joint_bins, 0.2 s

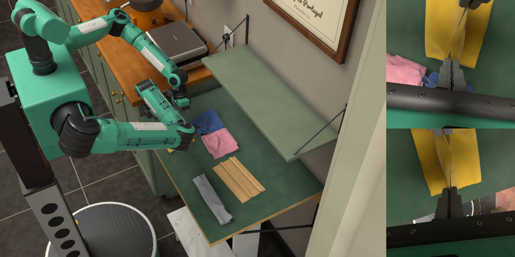R joints 59 -1 -96 87 52 -104 90, 450 75 71, 13 -34 -93, 0 -94 34, 2. L joints 78 29 -112 90 98 -49 -126, 548 68 70, -13 -34 -93, -1 94 -34, 2. Torso joints 765. Base. Camera 25 -1251 1504, 28 63 -72, 89 -45 -5

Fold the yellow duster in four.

127 125 125 123 128 128 128 0 124 130 129 126 131 130 121 0 128 128 128 128
